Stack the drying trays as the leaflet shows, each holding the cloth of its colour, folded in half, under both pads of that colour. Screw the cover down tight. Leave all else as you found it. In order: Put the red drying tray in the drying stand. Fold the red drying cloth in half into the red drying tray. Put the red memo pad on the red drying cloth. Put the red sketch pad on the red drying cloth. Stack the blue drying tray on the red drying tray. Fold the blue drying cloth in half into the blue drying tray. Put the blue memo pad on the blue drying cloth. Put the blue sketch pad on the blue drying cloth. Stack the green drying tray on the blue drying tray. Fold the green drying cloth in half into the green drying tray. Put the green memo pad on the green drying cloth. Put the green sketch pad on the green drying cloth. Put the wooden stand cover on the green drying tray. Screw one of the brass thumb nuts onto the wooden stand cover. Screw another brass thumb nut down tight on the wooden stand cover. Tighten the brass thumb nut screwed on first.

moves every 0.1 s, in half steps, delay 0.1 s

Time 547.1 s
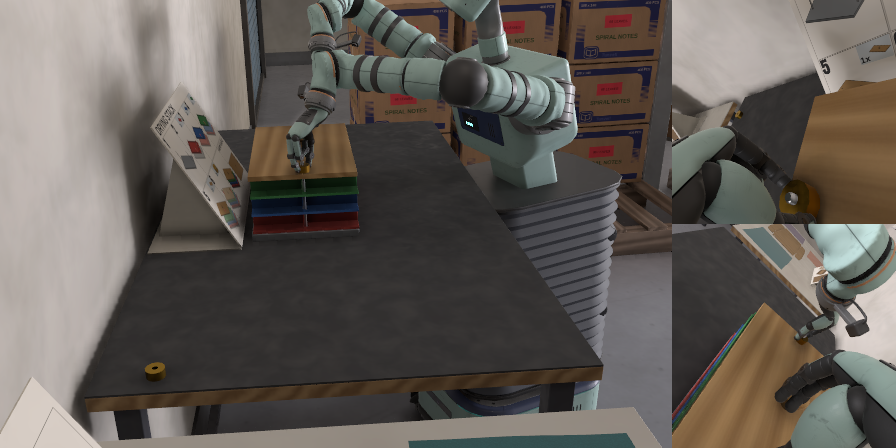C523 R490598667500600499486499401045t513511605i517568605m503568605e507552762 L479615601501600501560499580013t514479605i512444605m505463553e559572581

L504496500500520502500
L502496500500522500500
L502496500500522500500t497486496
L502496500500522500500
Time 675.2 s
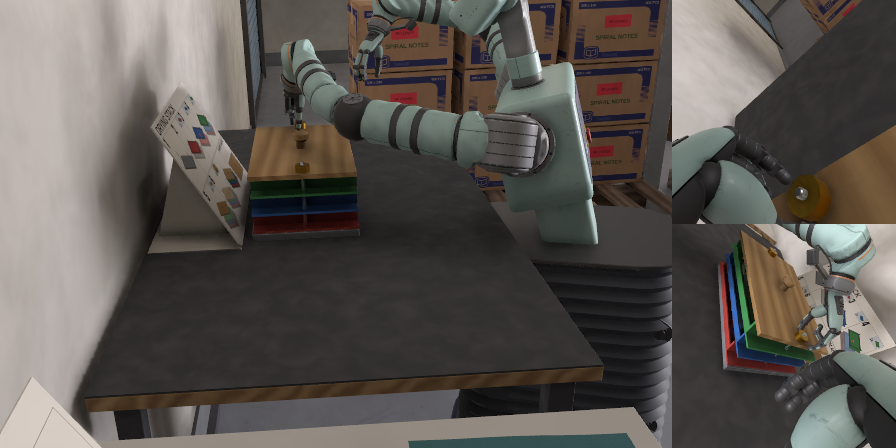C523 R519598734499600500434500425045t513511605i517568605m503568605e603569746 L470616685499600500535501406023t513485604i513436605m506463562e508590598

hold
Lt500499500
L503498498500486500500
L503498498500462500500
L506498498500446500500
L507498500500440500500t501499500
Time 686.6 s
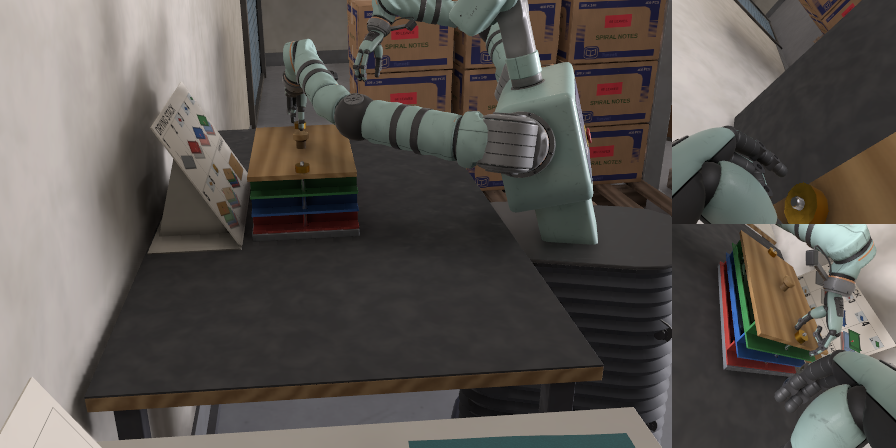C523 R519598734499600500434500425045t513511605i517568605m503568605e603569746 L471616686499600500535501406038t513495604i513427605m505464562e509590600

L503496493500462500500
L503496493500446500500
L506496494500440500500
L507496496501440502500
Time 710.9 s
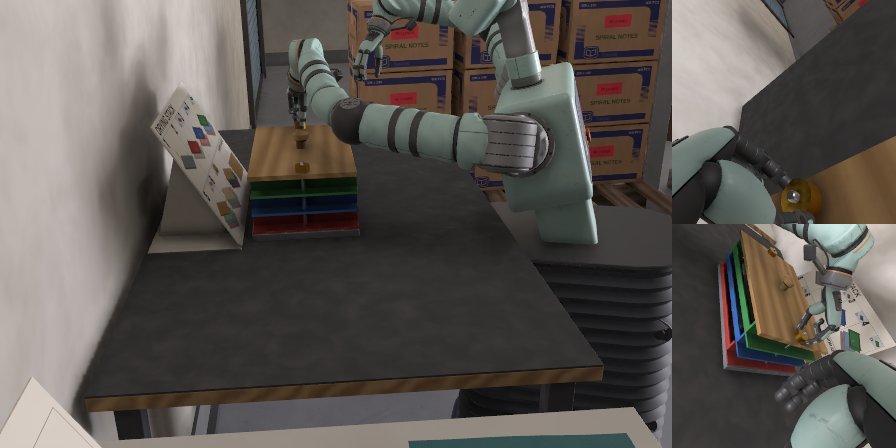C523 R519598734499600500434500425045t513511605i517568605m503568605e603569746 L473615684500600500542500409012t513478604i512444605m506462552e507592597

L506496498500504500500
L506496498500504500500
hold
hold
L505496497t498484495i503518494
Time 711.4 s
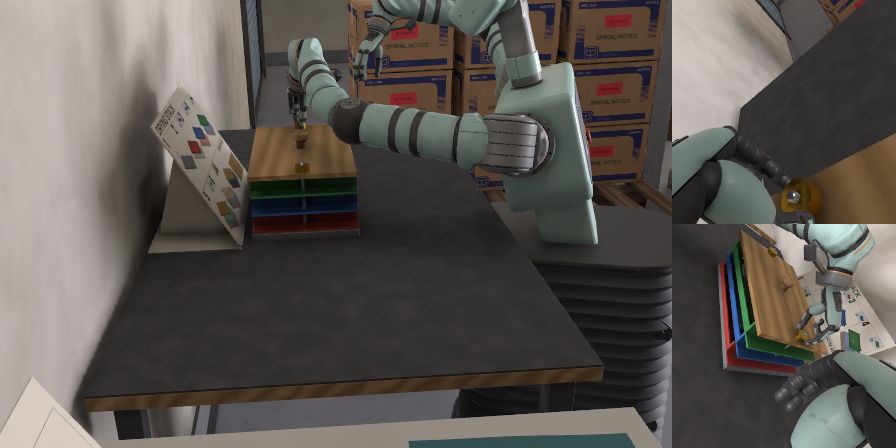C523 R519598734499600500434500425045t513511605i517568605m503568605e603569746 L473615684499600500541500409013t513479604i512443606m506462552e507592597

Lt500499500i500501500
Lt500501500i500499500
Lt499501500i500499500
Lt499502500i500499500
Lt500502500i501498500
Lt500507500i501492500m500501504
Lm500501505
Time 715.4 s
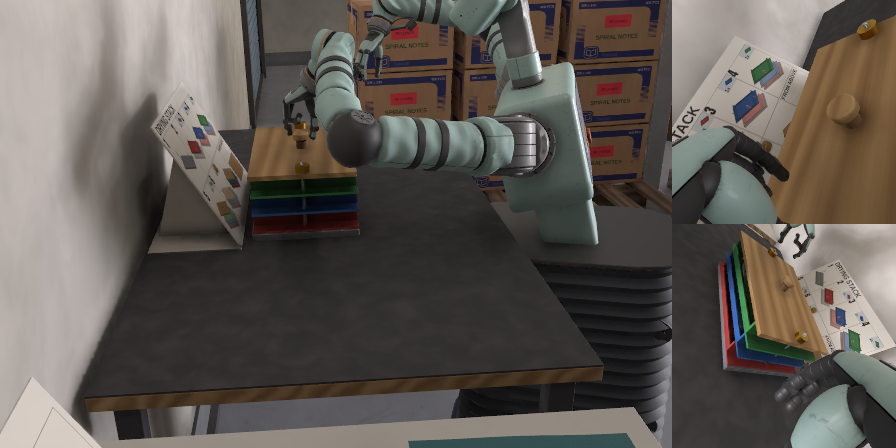C523 R519598734499600500434500425045t513511605i517568605m503568605e603569746 L478603612500600501585500448029t513490604i513432605m506463562e508582529

L503514453498490501500
L503512460498492501500
L503510467499494498500
L504508476499496498500
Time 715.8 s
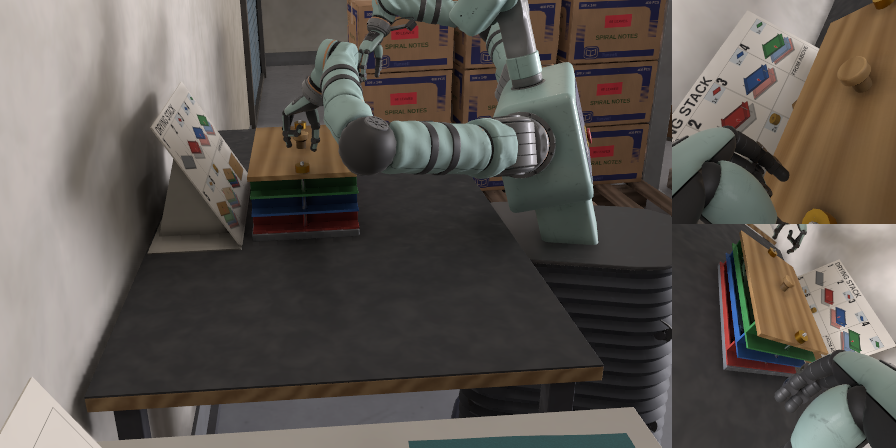C523 R519598734499600500434500425045t513511605i517568605m503568605e603569746 L479606604500600500589500454029t513490604i513432605m506463562e513582522

L503504486500498500500
L502498492
hold
L502498499
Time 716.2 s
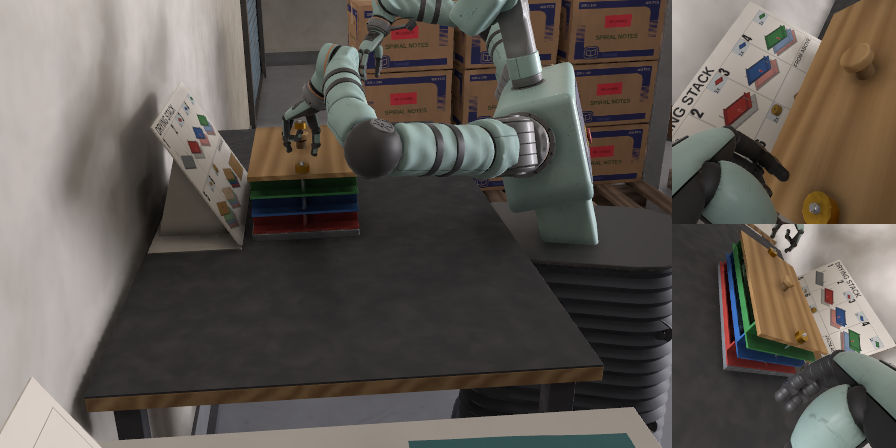C523 R519598734499600500434500425045t513511605i517568605m503568605e603569746 L479607602500600500589500455029t513490604i513432605m506463562e514582520

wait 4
L503498501
hold
L502496499
hold
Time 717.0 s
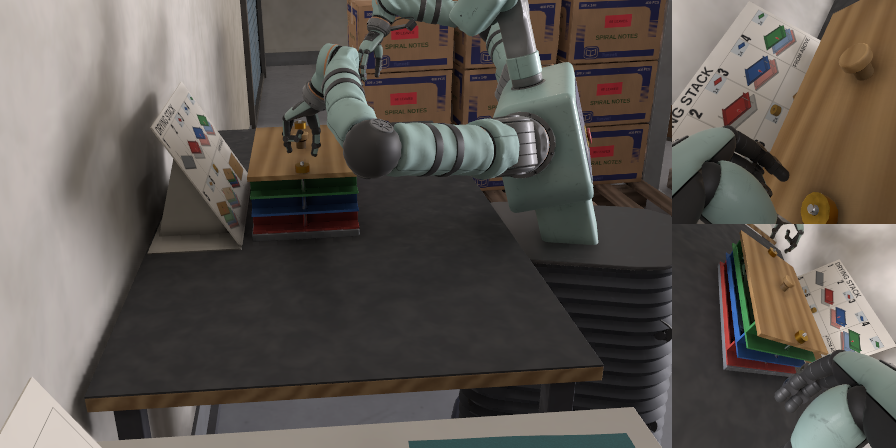C523 R519598734499600500434500425045t513511605i517568605m503568605e603569746 L479607602500600500589500454029t513490604i513432605m506463562e513582520

hold
L501500497500496500500
L501502497500490500500
L503504498500486500500t500499500
L503508498500484500500
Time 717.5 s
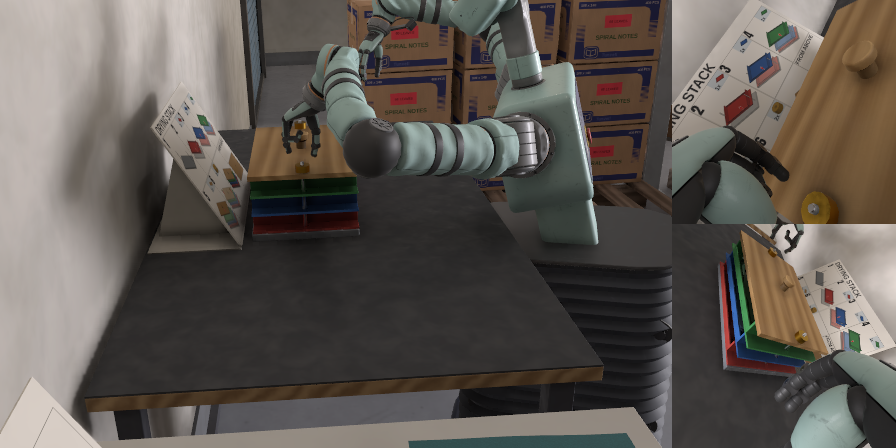C523 R519598734499600500434500425045t513511605i517568605m503568605e603569746 L479608602501600500591500459029t513490604i513432605m506463562e513582521

L502508496501484502500
L501508497501484502500t500498500i500502500
L501508497500486500500t500494500i500506500m500500499
L503508498500488500500t500499500i500501500m500500501
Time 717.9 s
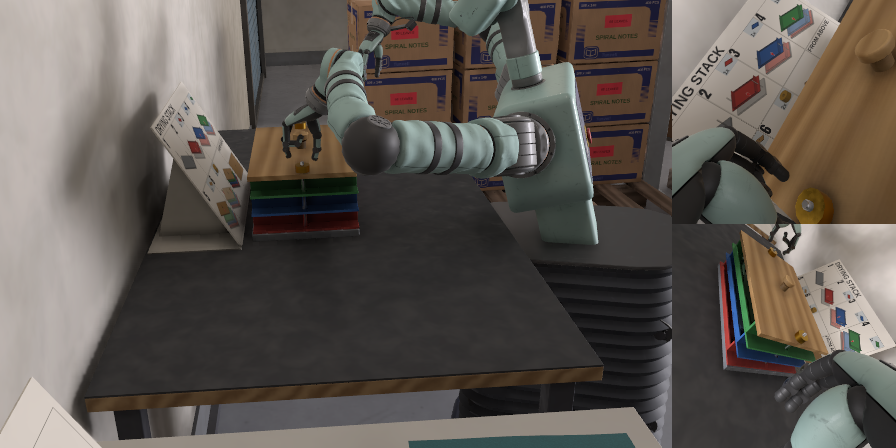C523 R519598734499600500434500425045t513511605i517568605m503568605e603569746 L479610602500600500596500471027t513488604i513433605m506463562e513581522

L503508498500490500500i500500501
L502508499500492500500t500501500i500499500
L502508499
L503508498
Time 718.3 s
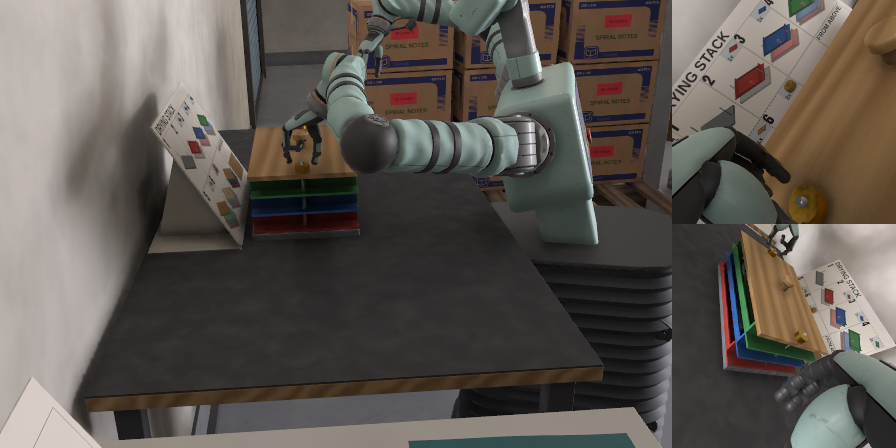C523 R519598734499600500434500425045t513511605i517568605m503568605e603569746 L479613602500600500597500477025t513487604i513435605m506463563e512581522

L502508496
L501506497
L502502499
hold
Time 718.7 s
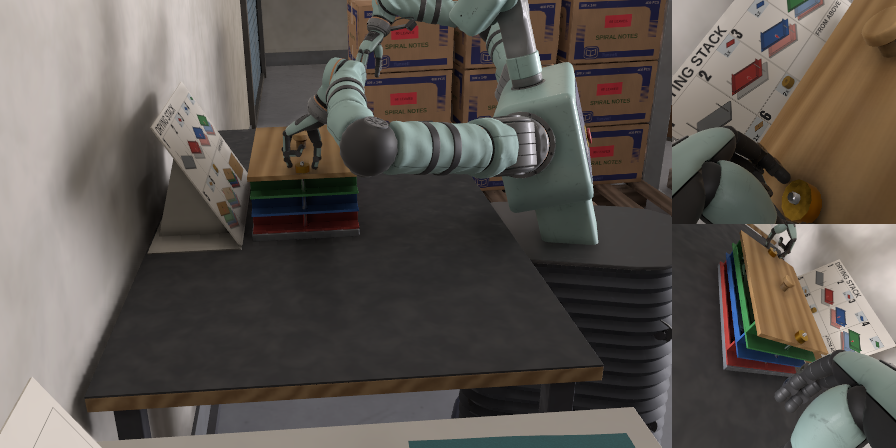C523 R519598734499600500434500425045t513511605i517568605m503568605e603569746 L479615602500600500597500477025t513487604i513435605m506463563e512582522

hold
Lt500498500i500501500
Lt500493500i500507500
Lt500488500i500512500
Lt500488500i500511500
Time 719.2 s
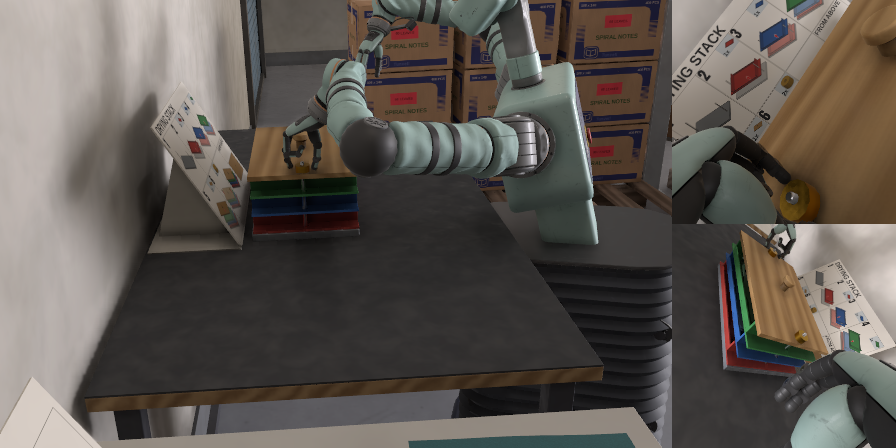C523 R519598734499600500434500425045t513511605i517568605m503568605e603569746 L479615602500600500597500477019t513483605i513439605m506463563e512582522

Lt500498500i500502500
Lt501489496i502511496m500500498
Lt502476491i504523491m500500497
Lt503469486i505529486
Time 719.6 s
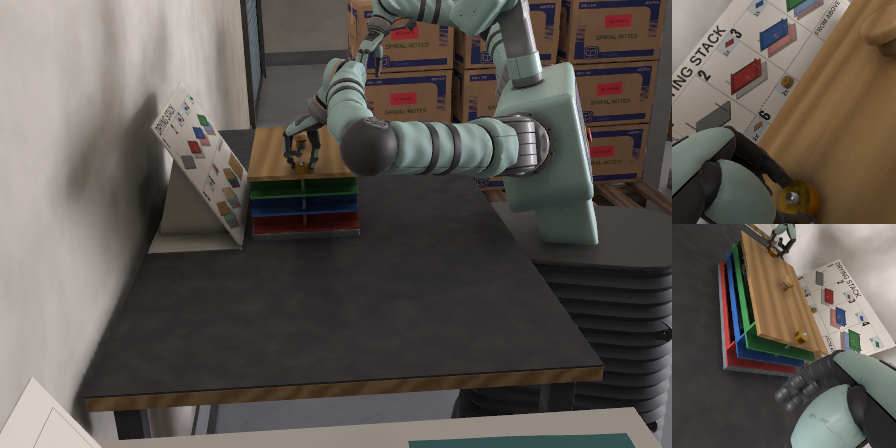C523 R519598734499600500434500425045t513511605i517568605m503568605e603569746 L479615602500600500597500477012t513478604i513444605m506463561e512582522

Lt503470487i505528487m500500497
Lt503469486i505530486m500500497
hold
Lm500500497
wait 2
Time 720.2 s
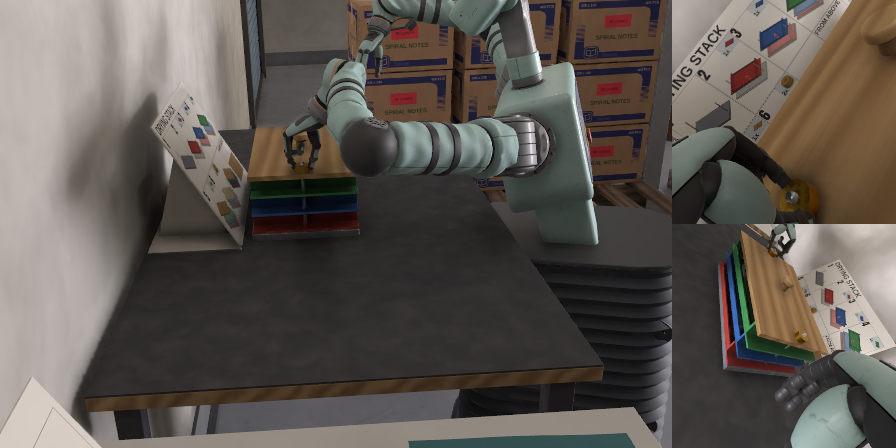C523 R519598734499600500434500425045t513511605i517568605m503568605e603569746 L479615602500600500597500477011t513478604i513444605m506463556e512582522

Lm500500498
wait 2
L502496499500504500500m500499498
L502496499500506500500
L502496499500508500500
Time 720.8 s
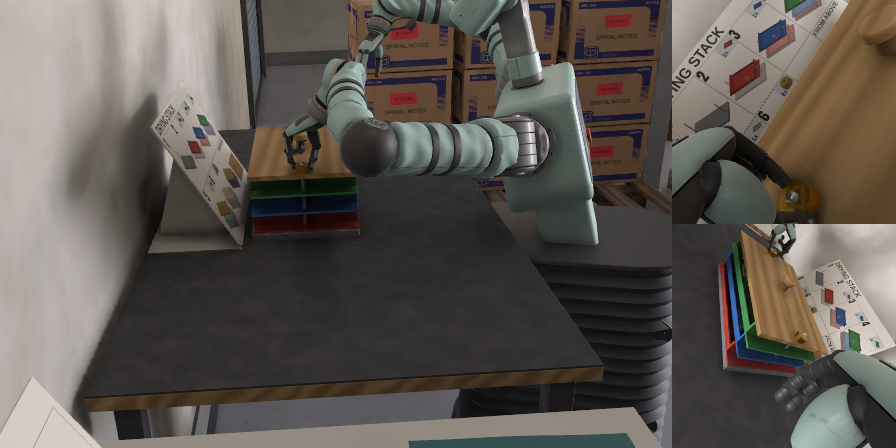C523 R519598734499600500434500425045t513511605i517568605m503568605e603569746 L479615602500600500597500475012t514478604i513444605m506462553e512583522

L502496499500508500500
L502496499500508500500
L502496499500508500500
L502496499500508500500
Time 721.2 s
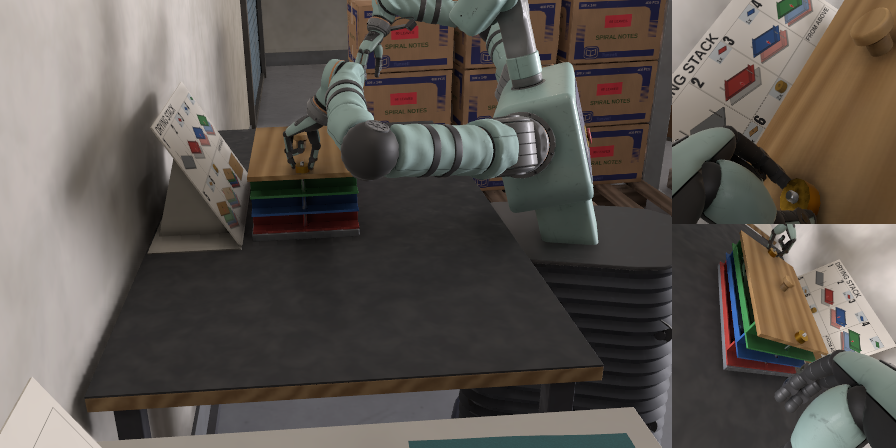C523 R519598734499600500434500425045t513511605i517568605m503568605e603569746 L479615601500600500595500469012t515478604i512444605m506462552e513584521

L502496499500508500500
L502496499500508500500
L503496501500508500500t499469487
L503496501500510500500
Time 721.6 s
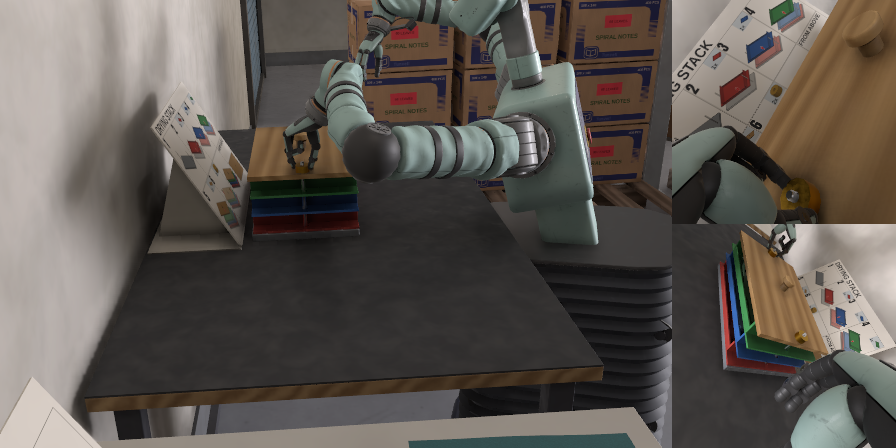C523 R519598734499600500434500425045t513511605i517568605m503568605e603569746 L479615601500600500593500464012t516477604i512444605m506462552e513584520

L503496501500510500500
L503496501500508500500
L503496501500508500500
L503496501500508500500
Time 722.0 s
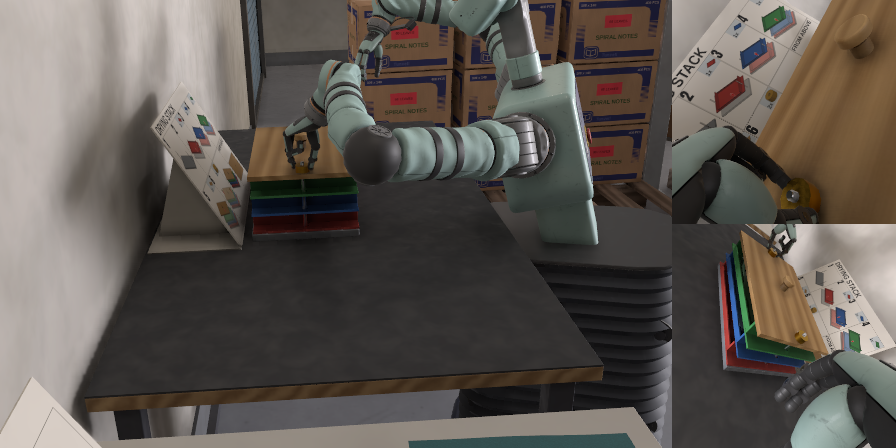C523 R519598734499600500434500425045t513511605i517568605m503568605e603569746 L479615601500600500591500459012t517477604i512444605m506462552e514585519

hold
L503496501501504502500t496469487i506531486
hold
L503496501500504500500
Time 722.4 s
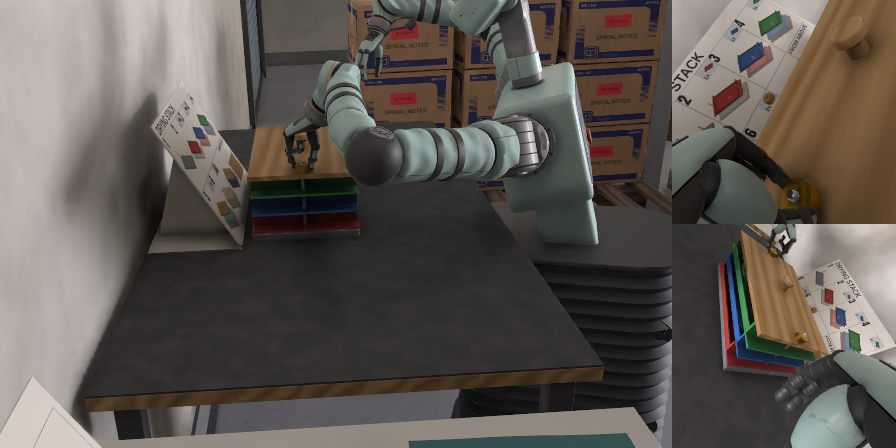C523 R519598734499600500434500425045t513511605i517568605m503568605e603569746 L479615601500600500590500457012t517477604i512444605m506462552e514585519

hold
L503496501500504500500t495469486i506531485
L503496501500506500500
hold
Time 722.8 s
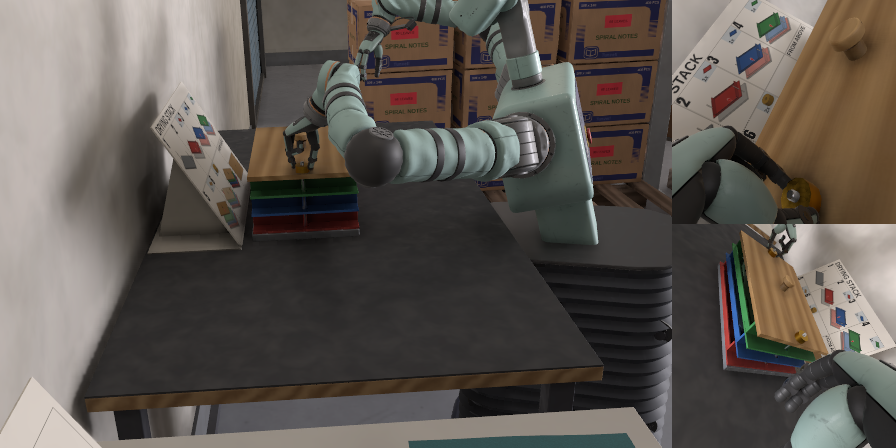C523 R519598734499600500434500425045t513511605i517568605m503568605e603569746 L479615601500600500589500455012t517477604i512444605m506462552e514585518

L503496501500504500500
L503496501500504500500
L503496501500506500500t494469486
L503496501500508500500
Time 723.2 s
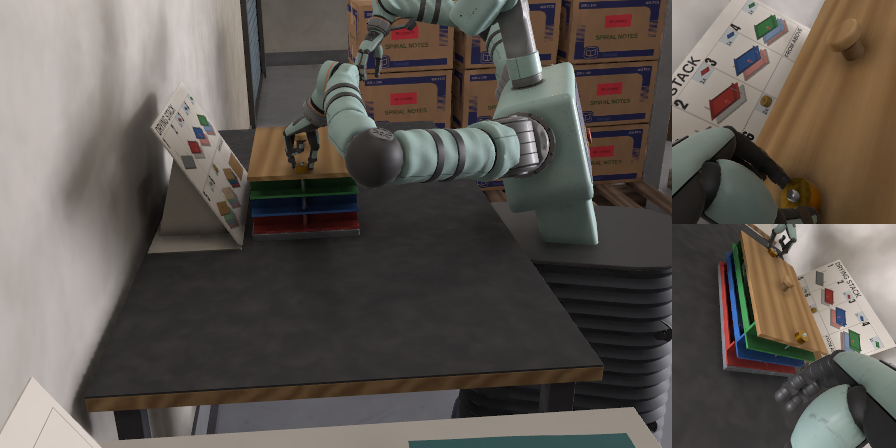C523 R519598734499600500434500425045t513511605i517568605m503568605e603569746 L479615601500600500588500453012t517477604i512444605m506462552e514586518

L503496501500508500500
Lt493469486
hold
hold
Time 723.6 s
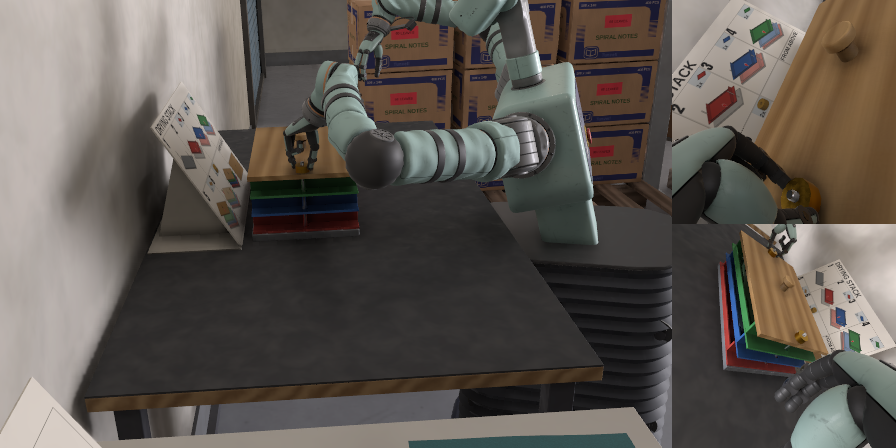C523 R519598734499600500434500425045t513511605i517568605m503568605e603569746 L479615601500600500587500451012t516477604i512443605m506462552e514586518

L503496501500506500500
L503496501500510500500
L503496501502510499500t492469486i506532484
L503496501502510499500
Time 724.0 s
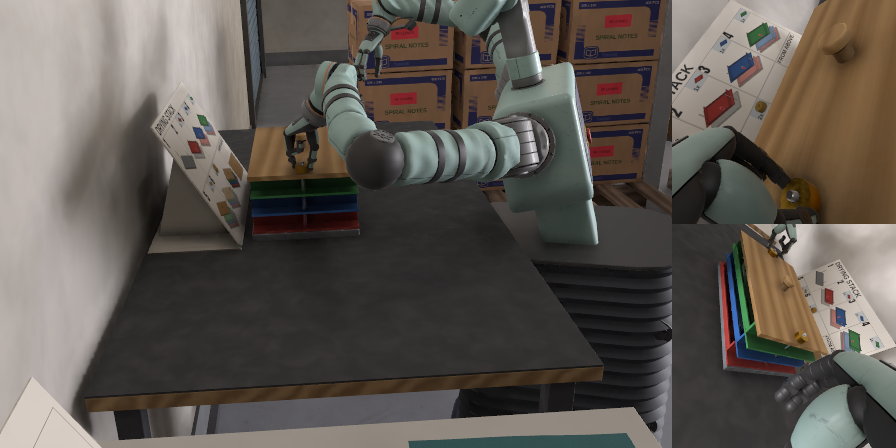C523 R519598734499600500434500425045t513511605i517568605m503568605e603569746 L479615601500600500585500447012t516478604i512443605m506462552e515586517

L503496501500510500500
L503496501501510502500
L503496501501510502500
L503496501500510500500
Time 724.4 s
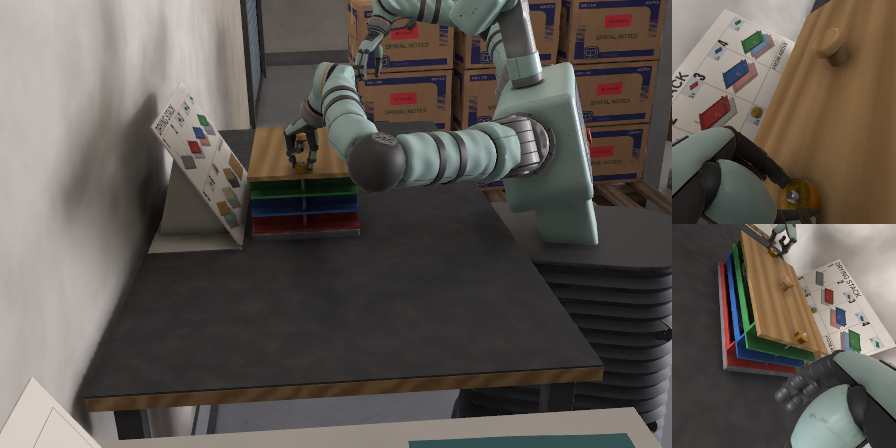C523 R519598734499600500434500425045t513511605i517568605m503568605e603569746 L479615601500600500582500442012t516478604i512443605m506462552e515587517

L503496501500510500500
Lt491469486
hold
L503496501500506500500
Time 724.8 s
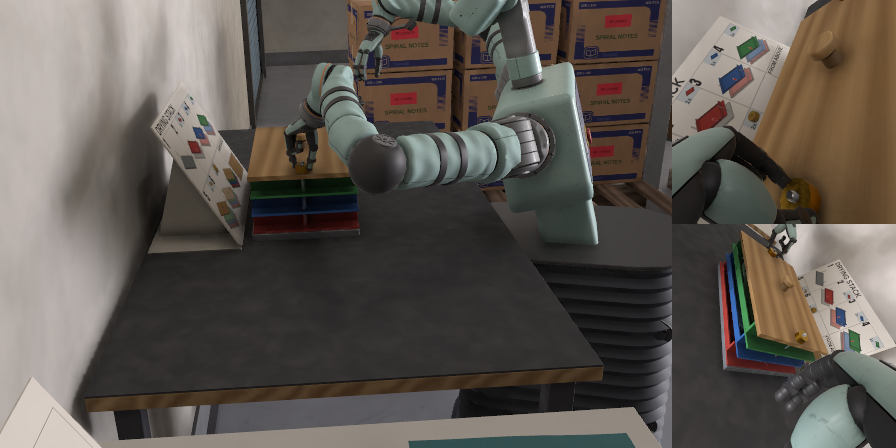C523 R519598734499600500434500425045t513511605i517568605m503568605e603569746 L479615601500600500580500440012t516478604i512443605m506462552e515588516

hold
L502496499500506500500
L502496499500508500500
L503496501500510500500
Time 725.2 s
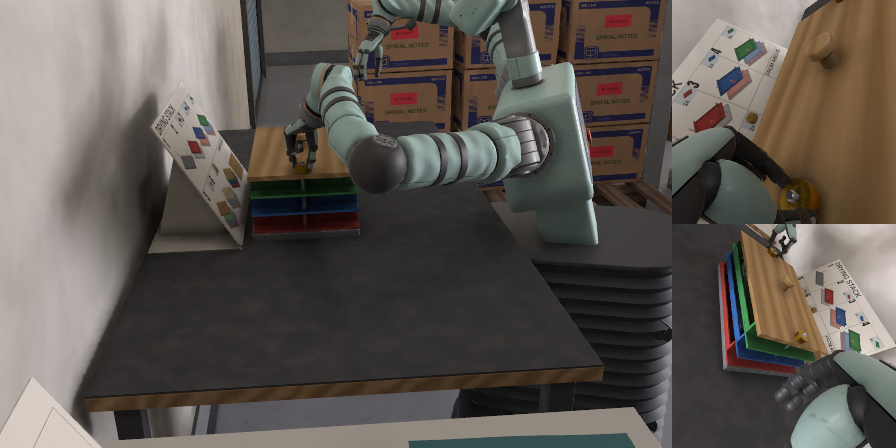C523 R519598734499600500434500425045t513511605i517568605m503568605e603569746 L479615601500600500578500437012t515478604i512443605m506462552e515588516

L503496501500508500500t490469486
L502496499500506500500
L503496501500506500500
L503496501500506500500
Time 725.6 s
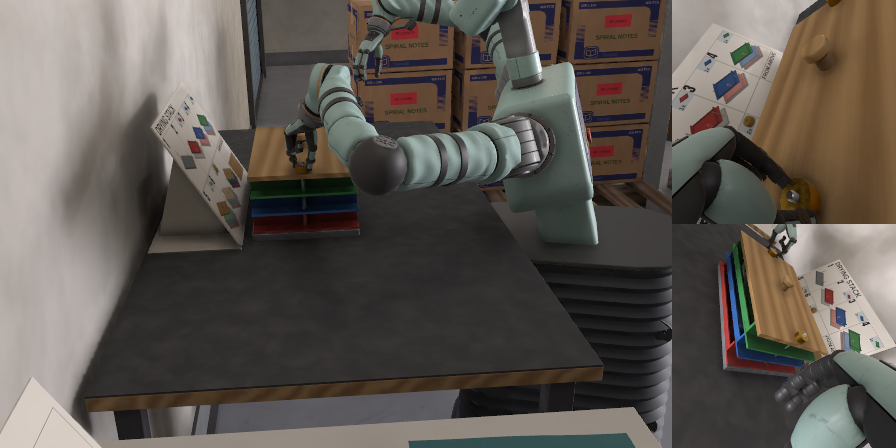C523 R519598734499600500434500425045t513511605i517568605m503568605e603569746 L479615601500600500576500435010t509476604i512444605m506462552e515588516

L506496501500506500500t497472487i506532483
L508496502500506500500t514479491i505527487
L515494497500508500500t512496499
L518492495500508500500t508497500i504524488
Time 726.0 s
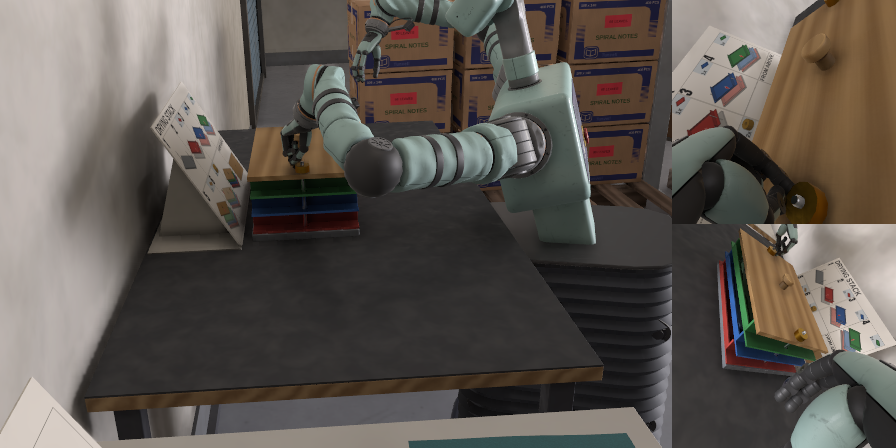C523 R518598735500600500434500425045t513511605i517568605m503568605e604569746 L477615602500600500573500432000t508452594i514451603m506462552e515589516

Lt506498501i504523489
Lt506500501i504523489
L515496497t506502502i504522490
Lt505504503i503520491
Lt505506504i503518493
L511496498t505507505i502516494
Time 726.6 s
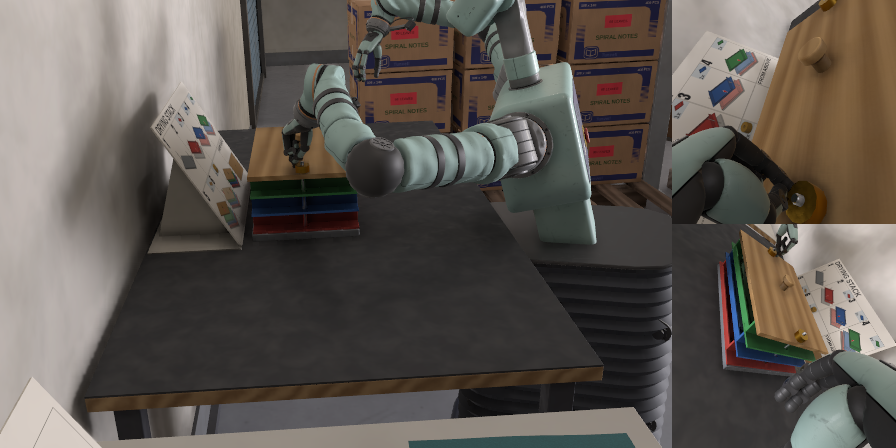C523 R518598734500600500434500425045t513511605i517568605m503568605e604569746 L477615602500600500572500431000t509451595i514449605m506462552e515589516

L507494500t505508505i502515494
L504492500t505509505i502513495
L504486500t505510505i502511496
L503482498i502511497
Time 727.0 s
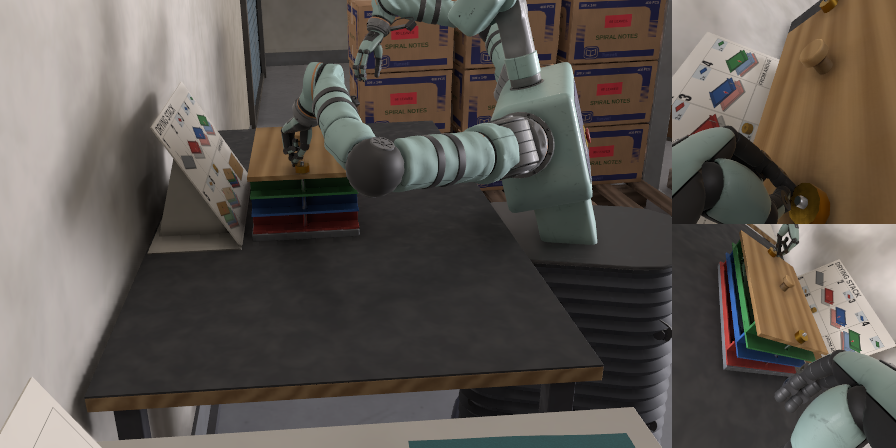C523 R519598734499600500434500425045t513511605i517568605m503568605e604569746 L477614602500600500572500431000t511457598i513451604m506462552e515588517

L503482498t503505503
L502482499t502506503i501505499m500500502
L502486499t501510504i499495501m500501506
Lt501513503i499490501m499501508
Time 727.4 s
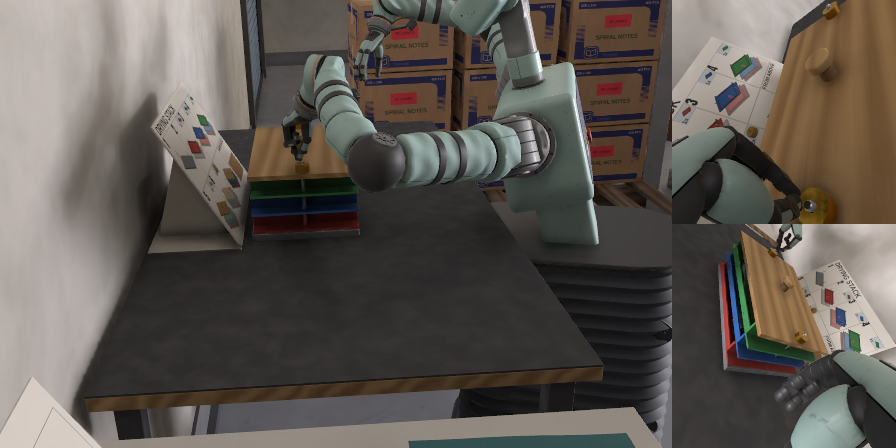C523 R519598734499600500434500425045t513511605i517568605m503568605e603569746 L478610602500600500572500431000t512466602i514454604m506463555e515587517

L501496497t500511502i498490501
Li499494501m500500504
Lm500500502
Lt500503500i500497500
